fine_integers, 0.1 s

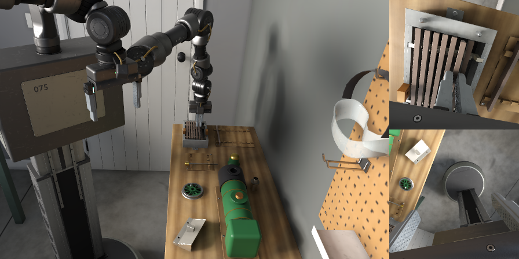R 311 60 494, 0 0 -100, 0 -100 0, 110. L -21 672 67, 3 -3 -100, 63 77 0, 6. Base. Camera 944 -251 875, -62 57 -53, 65 76 6
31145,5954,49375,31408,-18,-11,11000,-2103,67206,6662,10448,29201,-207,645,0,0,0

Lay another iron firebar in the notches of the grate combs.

31133,5891,49385,31415,-19,-8,11000,-2457,67369,6408,10392,29266,-171,44,7,0,-4
